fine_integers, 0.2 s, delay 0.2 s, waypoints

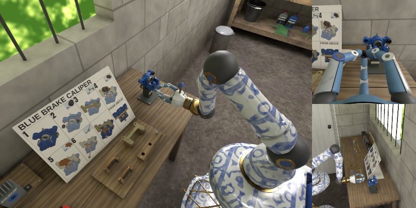R 591 -118 144, 100 0 -5, -3 -86 -51, 12, tips 0 -14 146, 12 7 146, -12 7 145. Base. Camera 299 450 786, 30 -58 -76, -85 -52 5
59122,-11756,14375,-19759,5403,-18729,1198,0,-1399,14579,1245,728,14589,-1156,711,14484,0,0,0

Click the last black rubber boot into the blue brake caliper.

60199,-12423,14247,-19248,5279,-19159,0,0,-19,13883,-442,-376,13497,237,-86,13686,5,0,3
